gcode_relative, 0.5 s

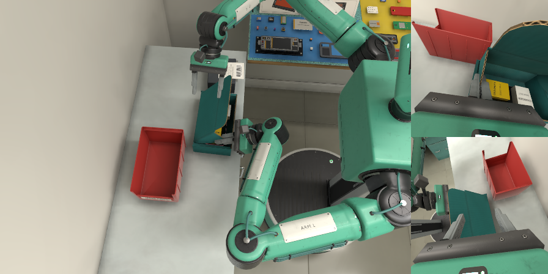R 601 -79 249, 4 57 -82, 100 -9 -1, 70. L 550 27 106, 85 0 -52, 2 -100 4, 2. Base. Camera 525 465 1151, 6 -39 -92, -99 -10 -3

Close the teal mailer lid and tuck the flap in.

T1 G91 G1 X-34.3 Y1.8 Z-61.0 A0.0 B2.6 C2.8 S70.3
T2 G91 G1 X-0.9 Y-0.4 Z0.5 A0.0 B0.0 C0.0 S0.1
